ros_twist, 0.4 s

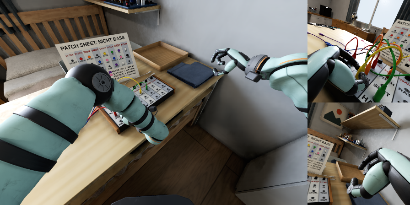R 545 -240 1097, 44 52 -73, 84 6 55, 13, tips 14 22 91, 14 57 91, 5 37 62. L 525 103 867, 89 22 -40, 19 -97 -11, 2, tips 16 -28 91, 15 -47 91, 6 -38 52. Base. Head -3 38. Camera 172 -6 1320, 67 -4 -74, -5 -100 1

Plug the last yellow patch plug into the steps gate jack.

right_twist: {linear: {x: 0.000, y: 0.000, z: 0.000}, angular: {x: 0.00, y: 0.00, z: 0.00}}
right_gripper: {position: 0.013}
right_thumb: {thumb_x: 0.000, thumb_y: 0.000, thumb_z: 0.000}
right_index: {index_x: 0.000, index_y: 0.000, index_z: 0.000}
right_middle: {middle_x: 0.000, middle_y: 0.000, middle_z: 0.000}
left_twist: {linear: {x: -0.003, y: -0.002, z: -0.011}, angular: {x: 0.00, y: 0.00, z: 0.00}}
left_gripper: {position: 0.000}
left_thumb: {thumb_x: 0.000, thumb_y: 0.000, thumb_z: 0.000}
left_index: {index_x: 0.000, index_y: 0.000, index_z: 0.000}
left_middle: {middle_x: 0.000, middle_y: 0.000, middle_z: 0.000}
cmd_vel: {linear: {x: 0.000, y: 0.000}, angular: {z: 0.000}}
head: {pan: 0.00, tilt: 0.00}
